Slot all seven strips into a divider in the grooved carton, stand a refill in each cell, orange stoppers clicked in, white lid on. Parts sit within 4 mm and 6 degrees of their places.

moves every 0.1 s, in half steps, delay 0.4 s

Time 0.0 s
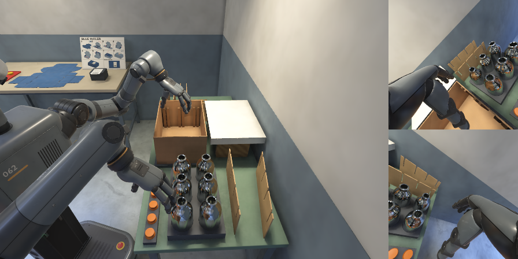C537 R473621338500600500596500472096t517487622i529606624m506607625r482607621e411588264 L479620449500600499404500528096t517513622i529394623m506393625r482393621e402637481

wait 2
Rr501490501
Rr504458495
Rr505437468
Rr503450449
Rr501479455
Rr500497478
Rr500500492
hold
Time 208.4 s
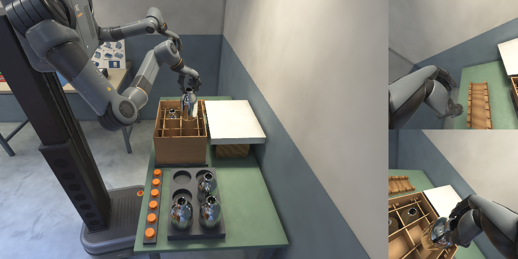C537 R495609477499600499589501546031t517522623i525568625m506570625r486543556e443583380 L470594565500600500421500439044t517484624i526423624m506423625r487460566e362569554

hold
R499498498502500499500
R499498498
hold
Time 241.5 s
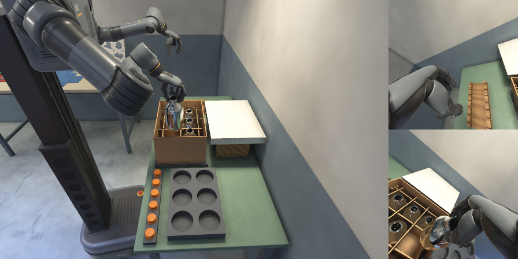C537 R477609454500600499600500506031t516522623i526569625m506570624r486543557e462554360 L470594565500600500421500439044t517484624i526423624m506423625r487460566e362568554

R497500499
hold
hold
R498516501502500499500
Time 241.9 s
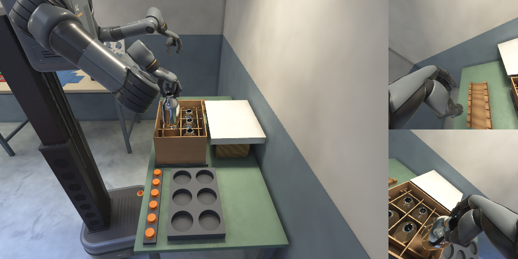C537 R473608461500600499600500506031t517522623i526570625m506570624r486543557e464559370 L470594565500600500421500439044t517484624i526423624m506423625r487460566e362568554

R496536501
R496556499502500499500t502521495i499488497
R496568499e488518502
R496570499502500499500e489518504
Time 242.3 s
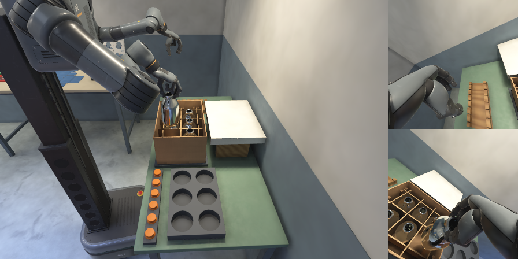C537 R473609461500600500600500506031t517522623i526570625m506570624r486543557e464559370 L470594565500600500421500439044t517484624i526423624m506423625r487460566e362568554

R498568501e487518507
R500570500e486520507
R500576500e486522509
R499588498e484524514
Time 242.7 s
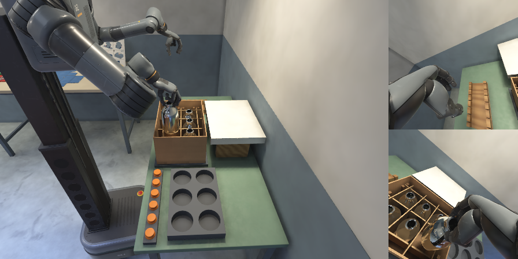C537 R472622461500600500600500506031t517522623i526570625m506570624r486543557e462563370 L470594565500600500421500439044t517484624i526423624m506423625r487460566e362569554

R497594499e481528517
R497588499e479528518
R499572498e483522517
R500552500e488516515
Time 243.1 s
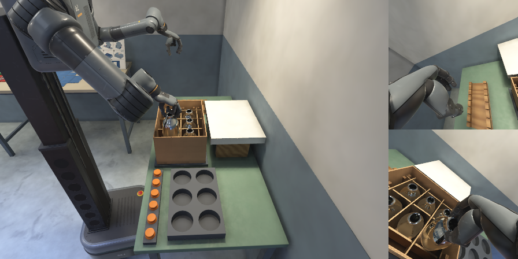C537 R472639461500600501600500506031t517522623i526569625m506570624r486543557e459567372 L470594565500600500421500439044t517484624i526423624m506423625r487460566e362569554

R500538500e491512512
R498528501e493510509
R499524498e492508507
R499512498t501522494e495504504
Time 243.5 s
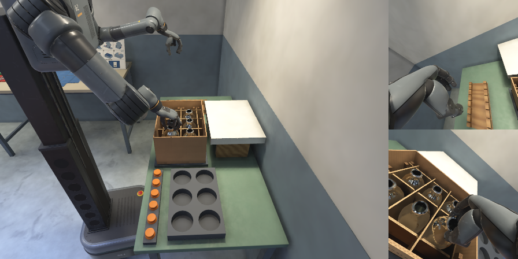C537 R472657461500600500600500506031t517522624i526569625m506570624r486543557e455573376 L470594565500600500421500439044t517484624i526423624m506423625r487460566e362568554

Re501500502
hold
hold
R500504500t502516497i499492498m500492498
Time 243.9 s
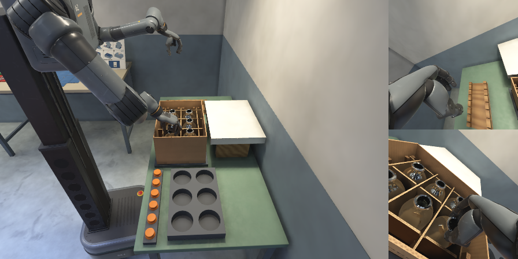C537 R473663461500600501600500506031t517522623i526569625m506570624r486543557e453575378 L470594565500600500421500439044t517484624i526423624m506423625r487460566e362568554

Rt501506499i500497499m500497499
Rt500499500i500501500m500501500
Rt500499500i500501500m500501500
Rt500499500i500502500m500502500
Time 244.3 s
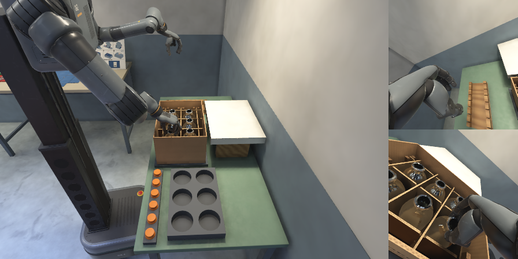C537 R472663461500600501600500506031t516522623i526569625m506570624r486543557e453575378 L470594565500600500421500439044t517484624i526423624m506423625r487460566e362568554

Rt500498500i500502500m500502500
Rt500495500i501507500m500505500r500499502
Rt501496500i501505500m500506500r500499505
Rt501498500m500505500r500499505
Rm500501500r500499505
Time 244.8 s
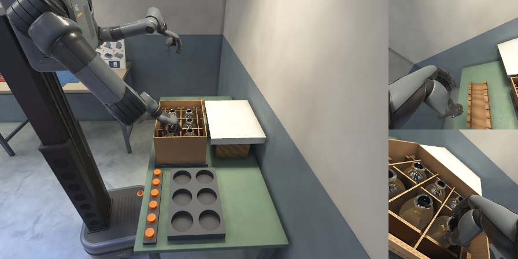C537 R472663461500600501600500506036t516520624i526571625m506572624r486543557e453575378 L470594565500600500421500439044t517484624i526423624m506423625r487460566e362569554

Rr500499505
Rr500499504
Rt500501500
hold
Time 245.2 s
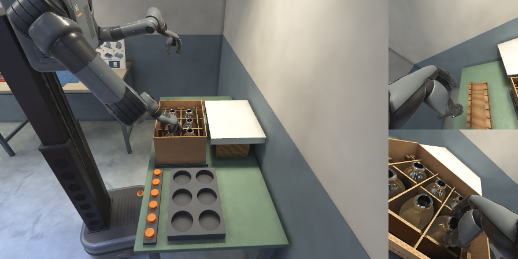C537 R472663461500600501600500506045t517516624i526577625m506578624r487542561e453575378 L470594565500600500421500439044t517484624i526423624m506423625r487460566e362568554

Rr500500501
R500496500t500497500i500503500m500503500
R500480500t500494500i501506500m500506500
R499456498t500494500
R499428492e519476474
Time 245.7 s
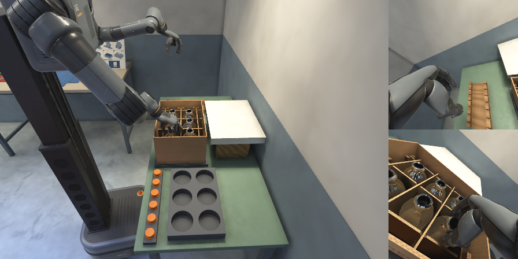C537 R472663461500600501600500506044t517516624i526577625m506577624r487541566e453575378 L470594565500600500421500439044t517484624i526423624m506423625r487460566e362568554

R495412480e521466463
R481434441i500501500e505466437
R465468400498500501500e487464409
R458492379e473462399
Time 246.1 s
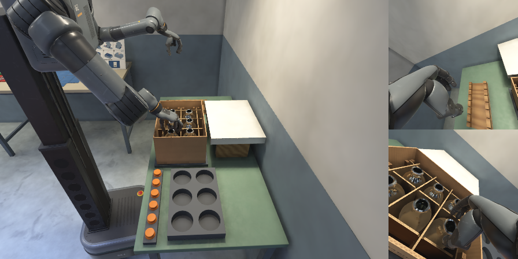C537 R472656461500600501600500506055t517511624i527582625m506583624r487541567e454574376 L470594565500600500421500439044t517484624i526423624m506423625r487460566e362568554

R456506375e464458404
R457536384e460466421
R462564397e459480444
R472594427e467510480
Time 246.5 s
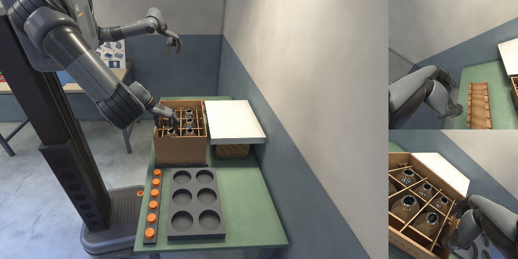C537 R467644446500600501600500506057t517510624i527583625m506583624r487541567e455566362 L470594565500600500421500439044t517484624i526423624m506423625r487460566e362569554

R483614457e476538511
R491616482e481552530
R498602494e484550538
R500574500e488538532
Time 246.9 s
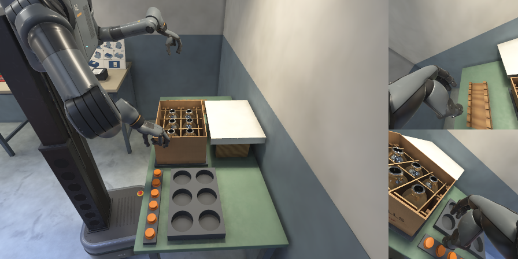C537 R459654422500600501600500506057t517510624i527583625m506583624r487541567e447559345 L470593565500600500421500439044t517484624i526423624m506423625r487460566e362568554

R498546501e491524522
R500522500
hold
R499500498
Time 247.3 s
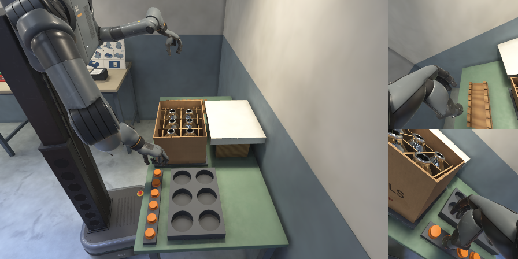C537 R457678418500600500600500506057t517510624i527583625m506583624r487541567e442569350 L470594565500600500421500439044t517484624i526423624m506423625r487460566e362569554

hold
hold
hold
R499516509t500505500i500495500m500495500
R499532515
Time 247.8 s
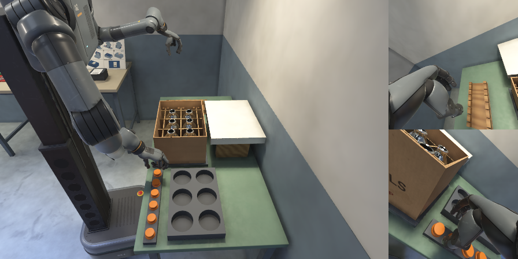C537 R457682419500600500600500506057t517510624i527583625m506583624r487541567e441572353 L470594565500600500421500439044t517484624i526423624m506423625r487460566e362568554

R499544515t500505500i500495500m500495500
R500550513t500504500i500495500m500495500
R501546508t500504500i500495500m500495500e492524532
R499536503t500504500i500495500m500495500
R500518500t500504500i500495500m500495500
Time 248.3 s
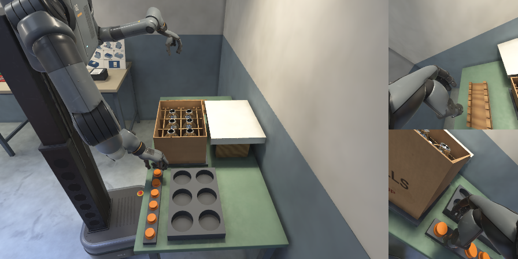C537 R457685420500600500600500506050t517513624i527580625m506580624r487541567e440574356 L470594565500600500421500439044t517484624i526423624m506423625r487460566e362568554

Rt500504500i500495500m500495500
Rt500504500i500495500m500495500
Rt500504500i500495500m500495500
R500500500t500499500i500495500m500499500
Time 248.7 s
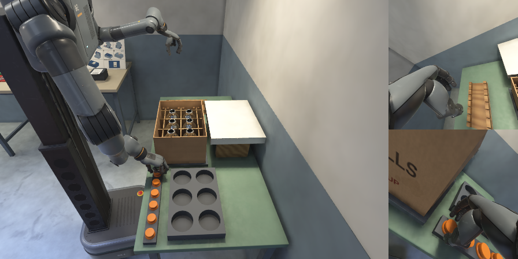C537 R457695422500600500600500506040t517518624i526574625m506574624r487541567e438580363 L470594565500600500421500439044t517484624i526423624m506423625r487460566e362569554

Rt500504499i500499499m500499499
Rt501511498i500497499m500496498r500500498
Rt501514497i500496498m500495498r500500497
R500496500i500495499r500500497
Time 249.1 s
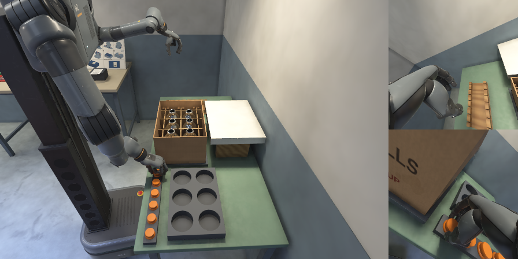C537 R457696422500600500600500506031t517521624i525568625m506568625r487541567e437580363 L470594565500600500421500439044t517484624i526423624m506423625r487460566e362569554

R500480500i500494499m500494499r500500497
R500458500m500494498r500500497
R502428499t501511498m500493498r500500497e521464463
R502404499t501512498r500500497e526452455
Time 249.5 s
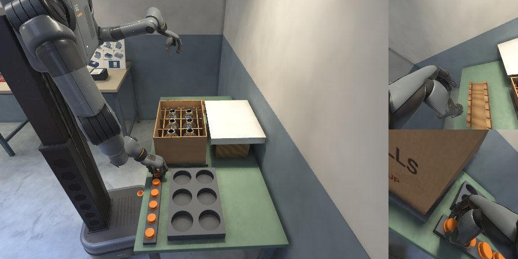C537 R457696422500600500600500506029t517523623i525568624m506568624r487541564e437580363 L470594565500600500421500439044t517484624i526423624m506423625r487460566e362569554

R502384499t501514497i499493498m500492497e526444448
R502376499t501516497i499492498r500501497e522440448
R502372499t501517496m500491497e517438452
R505374507497498499500r500501498e516440461
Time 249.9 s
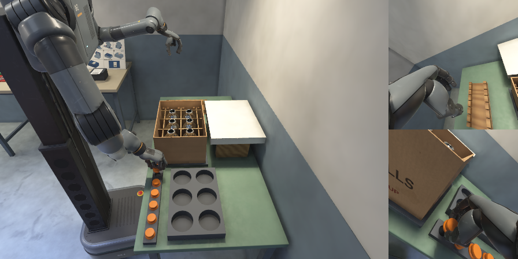C537 R457684422500600501600500506029t517523623i525568625m506568624r487541561e440576358 L470594565500600500421500439044t517484624i526423624m506423625r487460566e362568554

R516390533497494499500r500501499e524458485
R531412563500488500500e535480515
R543450591500484500500e544504546
R550480612500480500500e549520572
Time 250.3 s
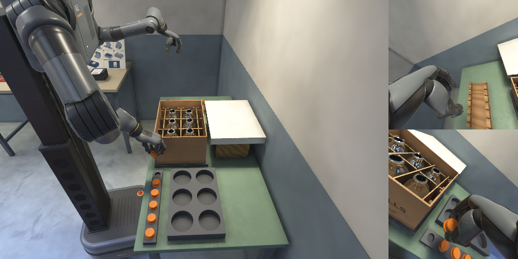C537 R457657422500600500600500506028t516523623i525567624m506568624r487542558e445563346 L470594565500600500421500439044t517484624i526423624m506423625r487460566e362569554

R552498617500480500500e547524585
R552500617500480500500e544518588
R552498617500480500500e538512590
R551498616500480500500e534508590
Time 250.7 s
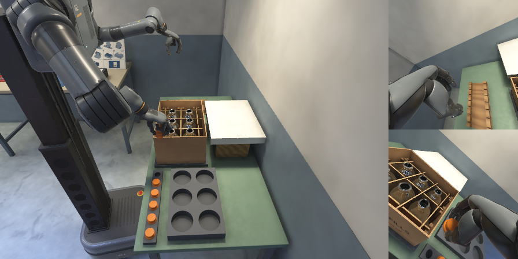C537 R464642437500600500599500516028t516523623i525567624m506568624r486542557e452558349 L470593565500600500421500439044t517484624i526423624m506423625r487460566e362569554

R551498616502478499500e528502592
R553498619502478499500e522498594
R554500619502480499500e515496598
R551500616502480499500e509494599
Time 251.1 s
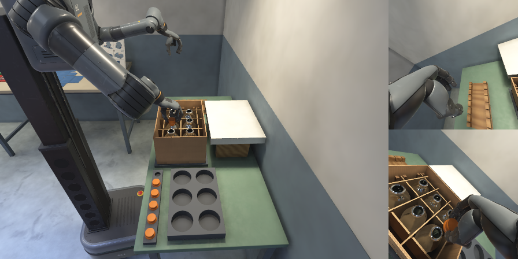C537 R476642463500600499595500530028t516523623i525567624m506568624r486542557e461562368 L470594565500600500421500439044t517484624i526423624m506423625r487460566e362568554

R547500604502482499500e503492592
R540500590502484499500t503516496e497492582
R531498565502488499500
R521498541502492499500
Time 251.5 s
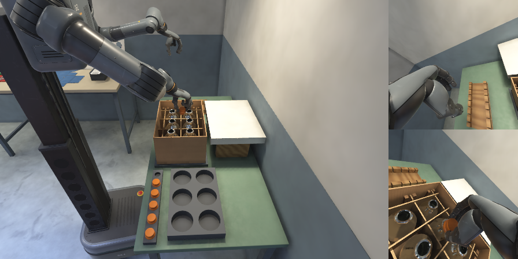C537 R487642488500600499589500545028t516523623i525567624m506568624r486542557e466562389 L470594565500600500421500439044t517484624i526423624m506423625r487460566e362568554

R510500518
Rt501513497i499493498m500492497
R501500497t501512498i500494499m500493498
Rt501511498m500494498
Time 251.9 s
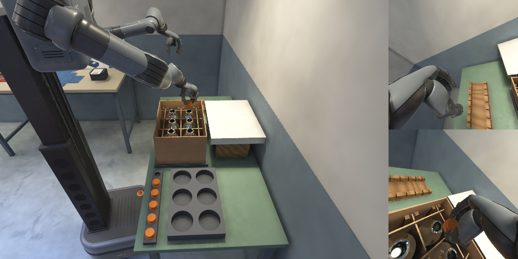C537 R495642506500600499584501554028t517523623i525567625m506568624r486542557e466560407 L470594565500600500421500439044t517484624i526423624m506423625r487460566e362569554

hold
hold
R496520506501500497500
R493540511501500496500
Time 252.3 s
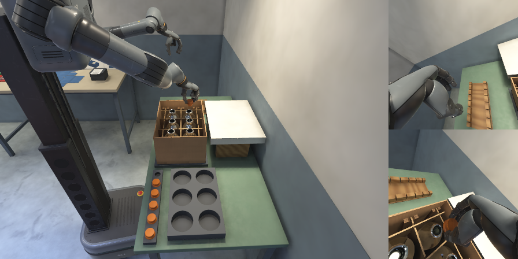C537 R496641508500600500583500555029t517523623i525567625m506568625r486542557e466560410 L470594565500600500421500439044t517484624i526423624m506423625r487460566e362569554

R491546512t501512498
R493544509501500497500
R496538506
R498532501
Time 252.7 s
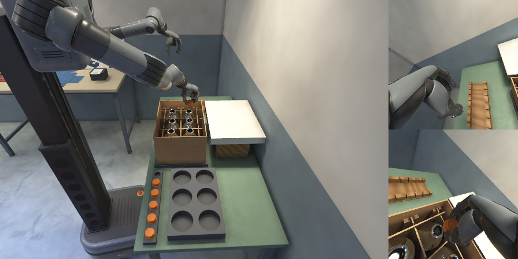C537 R496645508501600501583499555029t517523623i525567625m506568624r486542557e465561410 L470594565500600500421500439044t517484624i526423624m506423625r487460566e362569554

R501530497
R499528498e488506513
hold
R499510498t501513497m500493498
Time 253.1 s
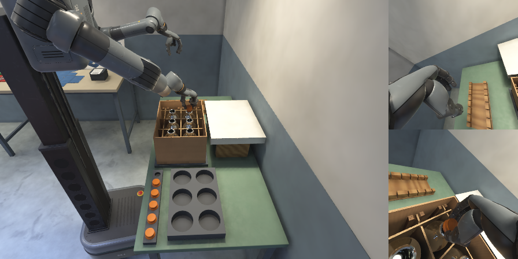C537 R495653510503600501583497555029t517523624i525567625m506568625r486542557e459566415 L470594565500600500421500439044t517484624i526423624m506423625r487460566e362569554

R501510497500500500500t501515497i499493498
Rt501517496i499492498m500492497
R501510497
hold
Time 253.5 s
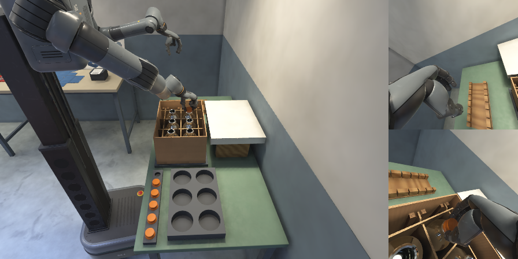C537 R495657510503600501583497555028t517523624i525567625m506568624r486542557e457567417 L470593565500600500421500439044t517484624i526423624m506423625r487460566e362569554

R499500498t501516496
R500492500499500498500
R503490501
R501492502t501514497
Rt501516496
